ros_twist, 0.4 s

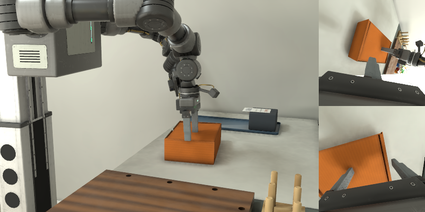R 520 -19 88, 7 -4 -100, -6 -100 4, 110. L 463 189 148, 35 -65 -68, 5 -71 70, 0. Base. Camera 679 -1144 410, -23 95 -20, 97 23 0

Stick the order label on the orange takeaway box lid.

right_twist: {linear: {x: 0.020, y: -0.014, z: 0.072}, angular: {x: 0.00, y: -0.09, z: 0.01}}
right_gripper: {position: 0.110}
left_twist: {linear: {x: 0.082, y: 0.208, z: 0.025}, angular: {x: -0.48, y: -0.18, z: 0.39}}
left_gripper: {position: 0.000}
cmd_vel: {linear: {x: 0.000, y: 0.000}, angular: {z: 0.000}}
